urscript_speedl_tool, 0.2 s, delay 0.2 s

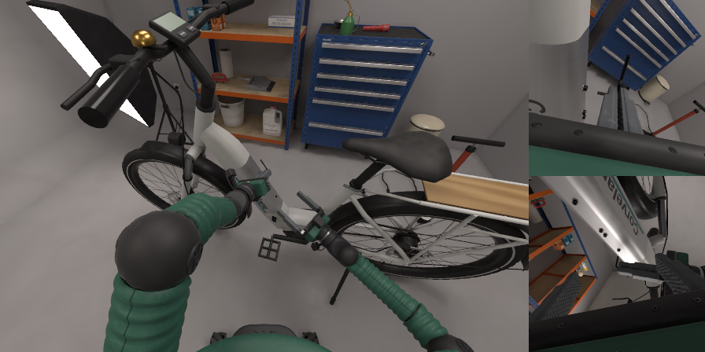R 99 615 483, -70 -26 66, -68 -2 -73, 110. L 9 532 562, 43 27 86, 85 -45 -29, 3. Base. Head 0 44. Camera 1235, 0 70 72, 100 0 0

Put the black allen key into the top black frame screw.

speedl(in_tool([0.000, 0.000, 0.000, 0.00, 0.00, 0.00]), a=5) # right
rq_move(0) # right
speedl(in_tool([0.000, 0.000, 0.000, 0.00, 0.00, 0.00]), a=5) # left
rq_move(255) # left
set_base([0.000, 0.000, 0.00])
set_head([0.00, 0.00])
